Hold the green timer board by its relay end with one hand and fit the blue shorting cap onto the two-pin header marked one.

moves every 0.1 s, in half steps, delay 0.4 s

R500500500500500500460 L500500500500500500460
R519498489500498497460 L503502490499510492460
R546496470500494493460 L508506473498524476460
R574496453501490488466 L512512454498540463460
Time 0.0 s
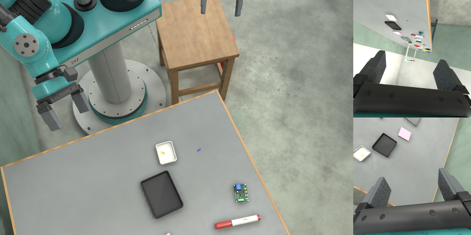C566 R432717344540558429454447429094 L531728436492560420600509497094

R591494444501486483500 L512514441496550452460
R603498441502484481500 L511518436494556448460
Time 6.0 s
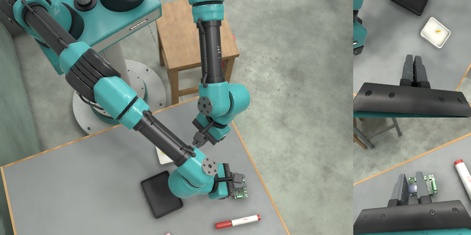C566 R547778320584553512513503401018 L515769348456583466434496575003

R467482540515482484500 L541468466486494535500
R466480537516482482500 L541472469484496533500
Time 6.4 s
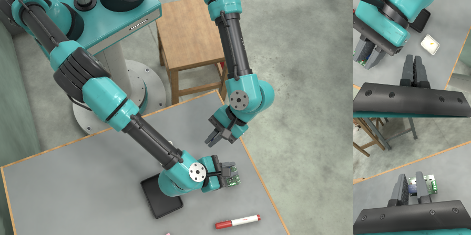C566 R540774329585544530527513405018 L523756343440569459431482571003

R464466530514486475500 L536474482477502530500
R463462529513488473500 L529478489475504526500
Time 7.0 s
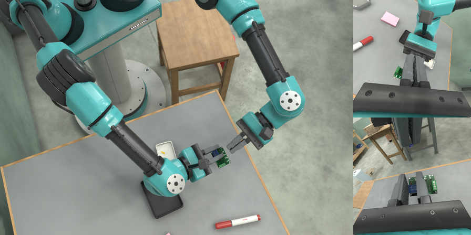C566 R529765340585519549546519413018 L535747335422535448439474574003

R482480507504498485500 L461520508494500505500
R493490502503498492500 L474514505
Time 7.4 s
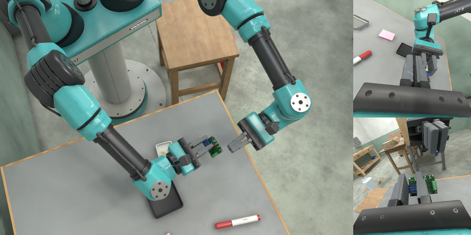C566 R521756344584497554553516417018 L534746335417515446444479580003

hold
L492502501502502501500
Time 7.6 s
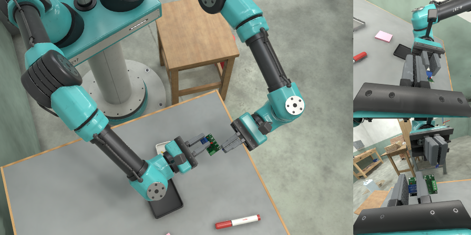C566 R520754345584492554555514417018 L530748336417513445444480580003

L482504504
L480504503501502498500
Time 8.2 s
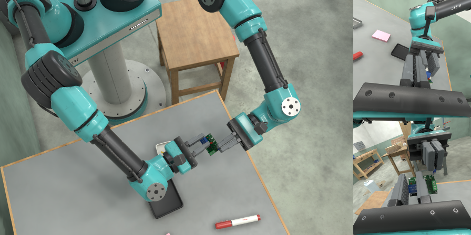C566 R520754345584492554555515418018 L527749336417513446445479581003

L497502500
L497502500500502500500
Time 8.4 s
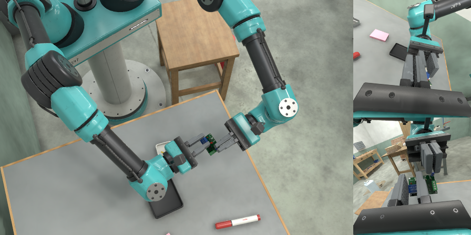C566 R520754345584492554555515418018 L525750337416514448446479581003

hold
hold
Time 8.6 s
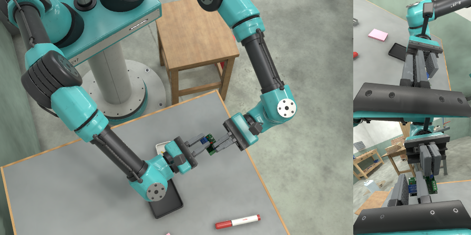C566 R520754345584492554555515418018 L524750337416514448446479581003

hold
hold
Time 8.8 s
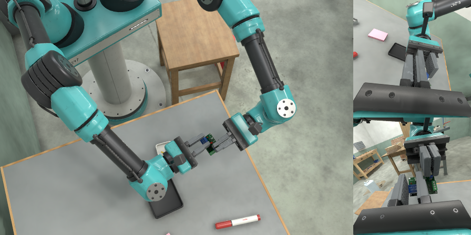C566 R520754345584492554555515418018 L524750337416514448446479581003

hold
L502500501
L502502501
L502504501501498498500
L502504501
L502504501
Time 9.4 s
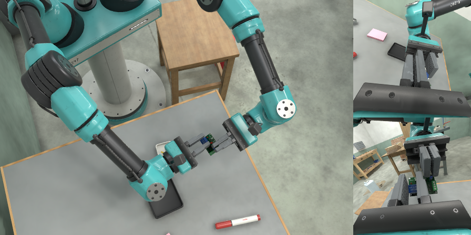C566 R520754345584492554555515418018 L524750337415514448447479582003

L503504502
hold
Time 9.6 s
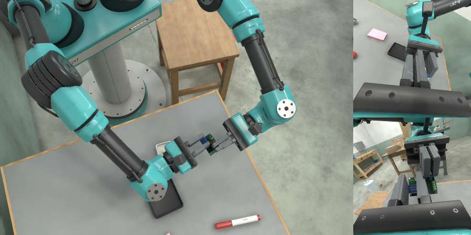C566 R520754345584492554555515418018 L524750337415514448447479582003

hold
hold
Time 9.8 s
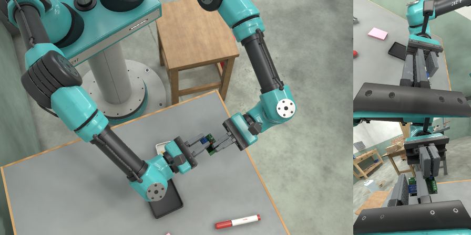C566 R520754345584492554555515418018 L524751337416515448446479581003

L502504501
hold
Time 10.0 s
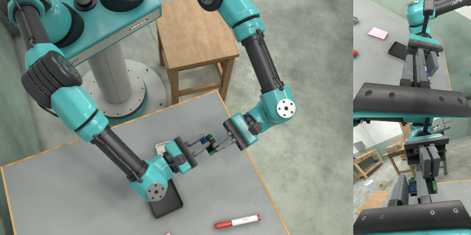C566 R520754345584492554555515418018 L525751337416515448446479581003

L503506502
L502506504
L502506504
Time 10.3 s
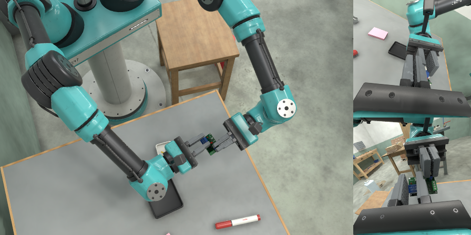C566 R520754345584492554555515418018 L525751337416515448446479581003

R498498499
hold
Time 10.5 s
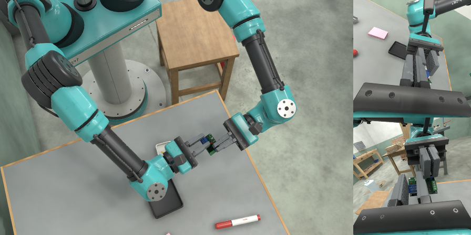C566 R520754345584492554555515418018 L525752337416514448446479581003

hold
hold
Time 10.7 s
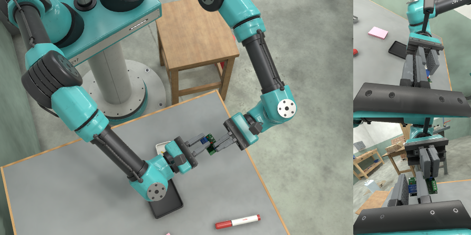C566 R520755345584492554555515418018 L525752338416514448446479581003

hold
hold
L500500500
L500498497
L498498499
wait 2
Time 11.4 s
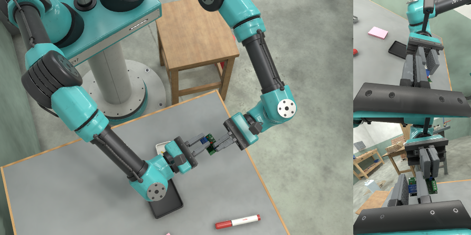C566 R520754345584492554555515418018 L525752338416514448446479581003

hold
hold
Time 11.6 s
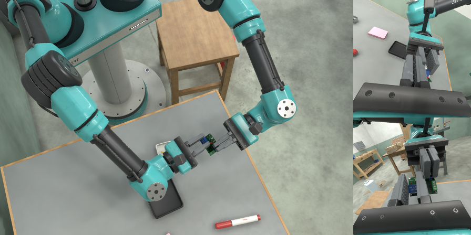C566 R520754345584492554555515418018 L525752338416515448446479581003

L500500500500502500510
L500500500500502500506
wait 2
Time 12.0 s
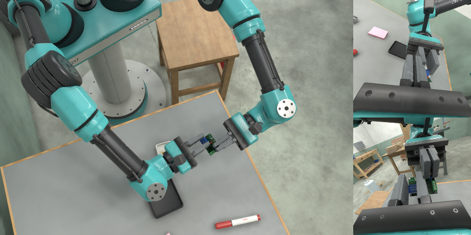C566 R520754345584492554555515418018 L525752338416515448446479581003

hold
hold
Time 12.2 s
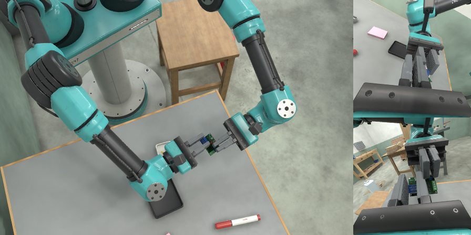C566 R520754345584492554555515418018 L525752338416515448446479582010

R503502500499500502500 L516490499
R507508498498500506500 L532482497
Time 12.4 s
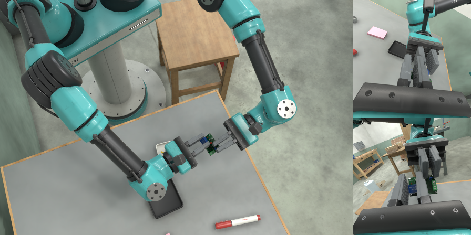C566 R520754345584492554555515418018 L525752338416515449446479582008

R516518495496502512500 L543484490503500500500
R524528491493502520500 L541492486505500496500
R533536487489504527500 L533498493509500489500
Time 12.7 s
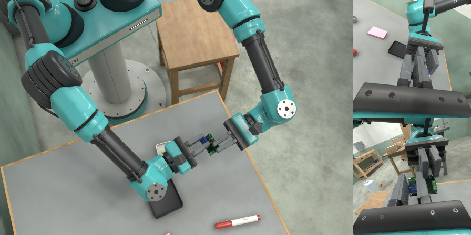C566 R520754345584492554555515418018 L525752338416515449446479582008

R537540481487508530500 L520500503512500484500
R541540473486510532500 L511502509515500481500
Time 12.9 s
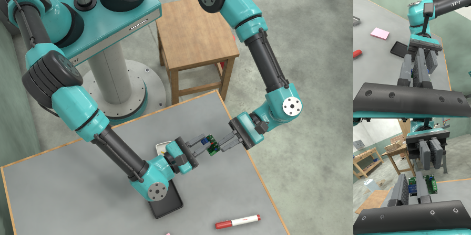C566 R521755345584495554554516417018 L530749337416515449446479582008

R541536469484512531500 L510504513516500479500
R541532463484516528500 L509504517514500478500
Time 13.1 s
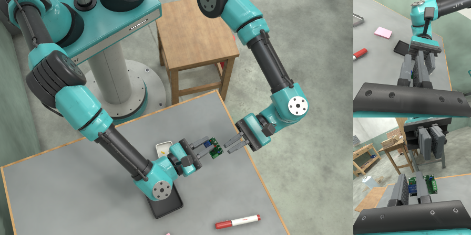C566 R524759344584504554552517417018 L534749336416518449446478581008

R539526459483518525500 L508502519514500478540
R541524456480522523500 L509500522515500477540
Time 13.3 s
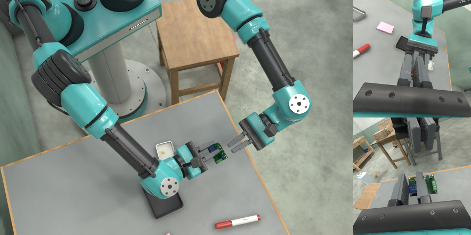C566 R528763341585516550548519414018 L536749336417526450445478580008

R542520452480524520500 L512498524514500475540
R542518449479524517500 L512498524514500475540
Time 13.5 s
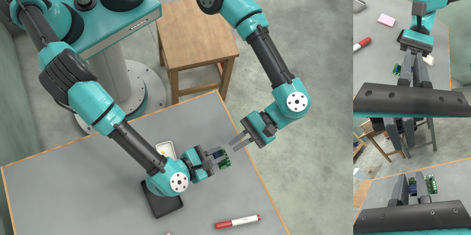C566 R532767337585528546542519411018 L537749338420535452443477579008

R540520448480524513500 L513498523513500477540
R535528454481522508500 L513494520509500479540
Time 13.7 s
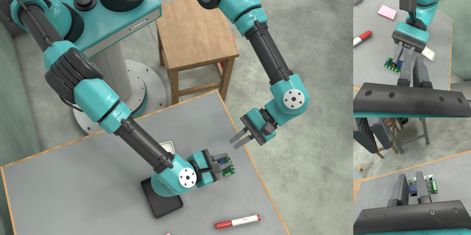C566 R537770333584538538534517407018 L538750340423544454441478578013

R528538463485520506500 L512496517508500483540
R517540478490512503500 L507496510506500489540
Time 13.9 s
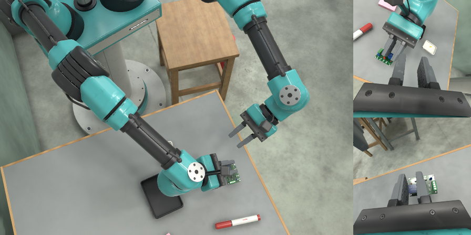C566 R541772327584547527525512404018 L539749343428553456439480577031

R507534490496506502500 L502500504504500495532
R501520496
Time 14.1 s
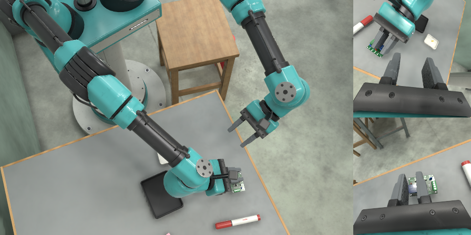C566 R545774322584552517517506402018 L541749345432561459438482576049

hold
R500502500500500500500
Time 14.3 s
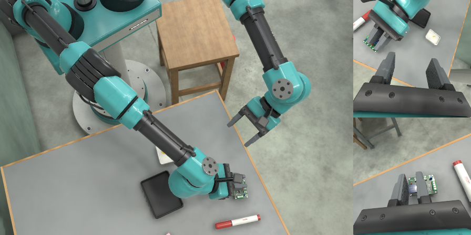C566 R548779318584554509510501401018 L542748347436566460436483575067

hold
R500502500500500500510
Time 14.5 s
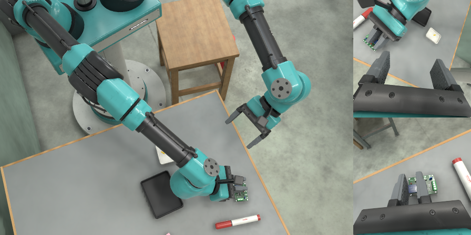C566 R548782318584554508509500400018 L542748347437567461436483575085

hold
hold
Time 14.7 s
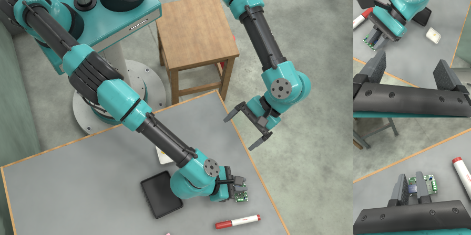C566 R548782318584554507509500400018 L542748347437567461436483575094

hold
R500498500
R497484500
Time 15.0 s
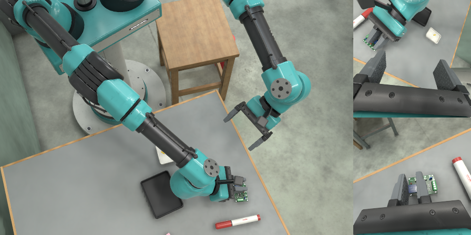C566 R548782318584554507509500400019 L542748347437567461436483575094

R496466499500500500540
R488448496500500500540
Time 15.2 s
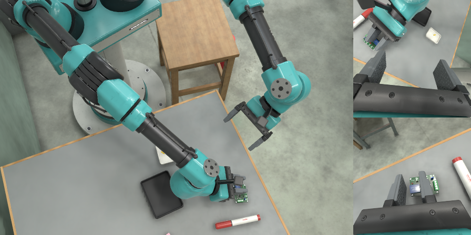C566 R548782318584554507509500400028 L542748347437567461436483575094

R480438493500500500540
R471436488500500500540
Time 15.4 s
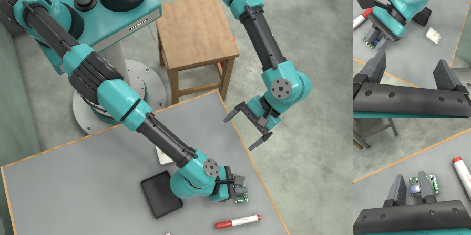C566 R548782318584554507509500400028 L542748347437567461436483575094

R465442486500500500540
R458444483500500500538
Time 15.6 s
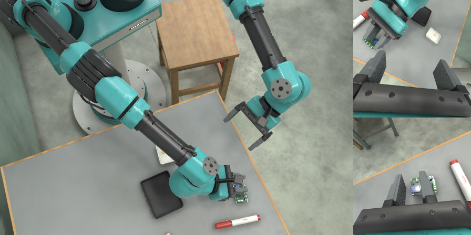C566 R548778317584554507509500400034 L542748347437567461436483575094

R455448480
R455454480
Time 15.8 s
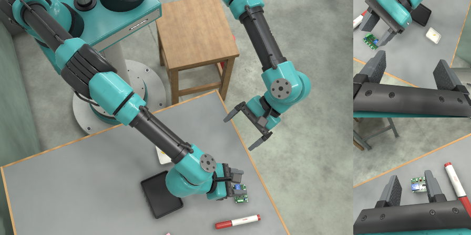C566 R545770316584554507508500400052 L542748347437567461436483575094

R459462484
R476478492
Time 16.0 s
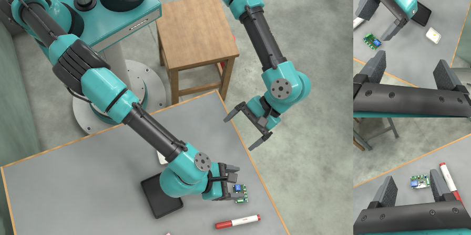C566 R541764315584554507508500400070 L542748347437567461436483575094

R492494497
hold
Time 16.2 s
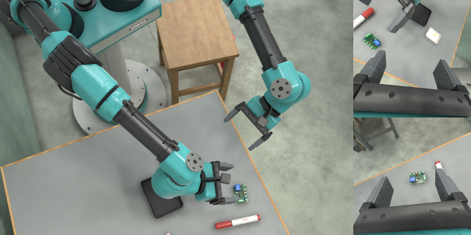C566 R536759313584554507508500400088 L542748347437567461436483575094

hold
hold
